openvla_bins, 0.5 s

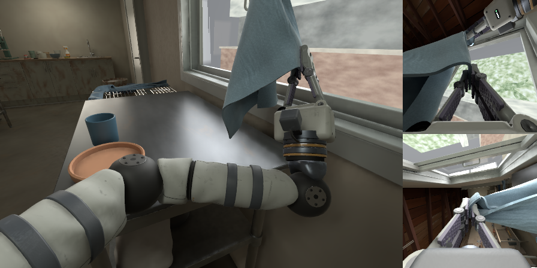R 134 -311 306, -21 -53 82, -20 84 50, 3. L 180 -131 344, 6 -98 17, 76 -6 -65, 3. Head 21 25. Camera 284, 0 -90 -43

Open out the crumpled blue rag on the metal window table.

128 128 128 128 128 128 1 129 129 115 105 198 129 0 128 128
